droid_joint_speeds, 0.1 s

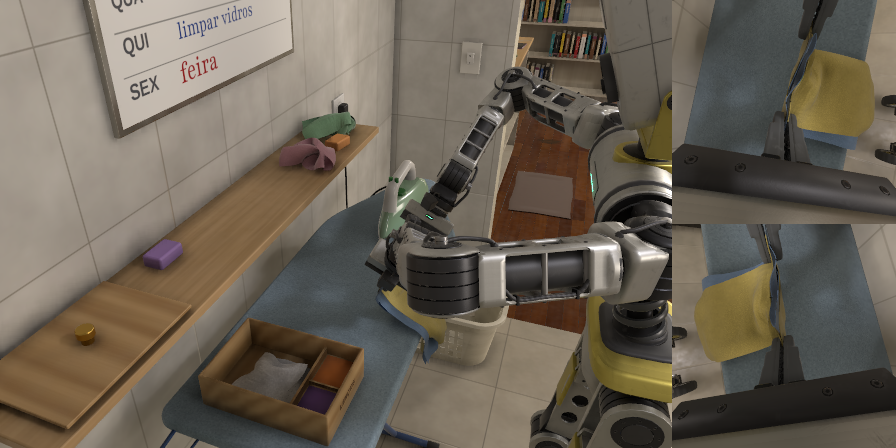R joints 100 45 -126 118 -126 28 0, 448 -86 965, 39 49 -78, 90 -6 42, 2. L joints 96 35 -116 112 63 -36 -9, 460 34 973, 35 -46 -82, -91 5 -42, 3. Torso joints 485. Base. Camera 236 941 1653, 30 -81 -50, -94 -33 -2

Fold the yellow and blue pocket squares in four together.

[0.02, -0.20, -0.04, -0.37, 0.39, -0.17, -0.32, 0.97, -0.04, -0.14, -0.01, -0.39, 0.33, 0.14, -0.37, 0.97, 0.002, 0.000, 0.000, 0.00]
